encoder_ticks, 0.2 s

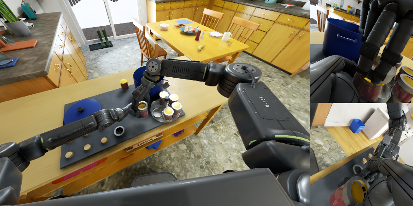R joints 86 24 -94 87 120 -67 -68, 459 15 148, 0 0 -100, -53 85 0, 49, tips 13 9 105, 20 71 105, 5 72 105, -9 35 48, -18 35 43. L joints 46 51 -77 114 38 -17 91, 461 19 90, -12 -85 -52, -99 14 1, 48, tips 12 -9 104, 20 -69 105, 5 -69 105, -8 -36 47, -18 -35 43. Torso joints 719. Base. Camera 130 -8 582, 61 -8 -79, -12 -99 0
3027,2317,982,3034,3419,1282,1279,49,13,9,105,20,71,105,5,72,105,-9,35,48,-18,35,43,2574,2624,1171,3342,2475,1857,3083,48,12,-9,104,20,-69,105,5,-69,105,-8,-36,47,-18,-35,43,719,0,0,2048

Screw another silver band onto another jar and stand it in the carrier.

3011,2318,976,3033,3407,1297,1278,35,14,35,100,19,57,104,5,58,102,-9,35,47,-18,35,43,2563,2624,1182,3347,2464,1847,3091,32,15,-24,102,19,-61,104,5,-63,104,-9,-35,47,-18,-35,43,719,0,0,2048
